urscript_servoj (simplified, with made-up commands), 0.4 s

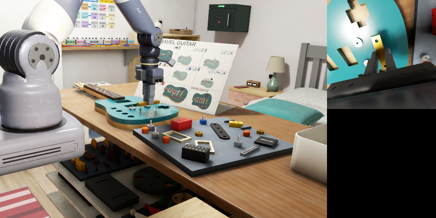R joints -12 41 92 -1 46 14, 493 82 81, 1 0 -100, -2 -100 0, 18. Torso joints 526. Base. Camera -177 -810 354, 62 74 -26, 78 -63 4
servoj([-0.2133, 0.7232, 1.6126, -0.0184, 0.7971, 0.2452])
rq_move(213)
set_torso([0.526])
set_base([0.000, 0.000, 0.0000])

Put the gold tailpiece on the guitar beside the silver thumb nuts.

servoj([-0.2135, 0.7277, 1.6133, -0.0161, 0.7925, 0.2436])
rq_move(230)
set_base([0.000, 0.000, -0.0001])
